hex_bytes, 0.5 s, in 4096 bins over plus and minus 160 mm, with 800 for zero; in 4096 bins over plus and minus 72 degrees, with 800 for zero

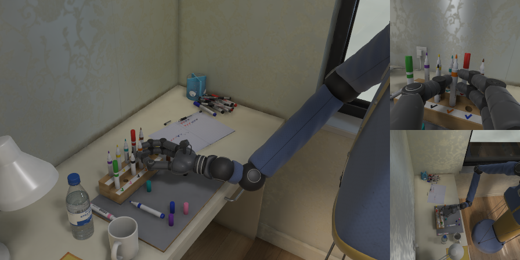R -142 804 1062, -95 1 31, 31 -2 95, 9, tips 0 -17 176, 15 15 178, -15 14 178. Base. Camera 922, 2 56 83, 100 -3 0

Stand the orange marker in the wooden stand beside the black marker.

7197F7802800800800FFF800800800800800800800800800800800800
